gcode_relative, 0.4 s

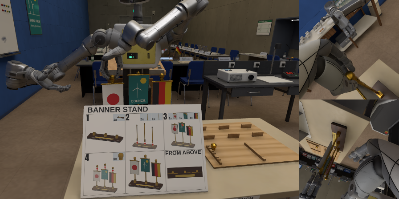R 407 -428 293, 23 91 33, -10 36 -93, 104, tips 9 -10 133, 25 112 135, 7 113 135, -11 113 131. L 494 -173 312, -1 0 -100, 21 98 0, 20, tips 16 -32 135, 25 -67 136, 6 -69 136, -11 -68 132. Base. Camera 1476 -156 509, -94 16 -31, 16 99 2

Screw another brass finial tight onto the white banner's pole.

T1 G91 G1 X-0.4 Y0.2 Z0.2
T2 G91 G1 X0.4 Y-0.8 Z-0.1 A-0.2 B0.0 C-28.0 S0.5
T2 M100 (thumb) 1.7 -23.2 -9.7
T2 M100 (index) -1.7 12.9 -5.9
T2 M100 (middle) 0.0 4.1 -3.6
T2 M100 (ring) 0.0 2.4 0.0
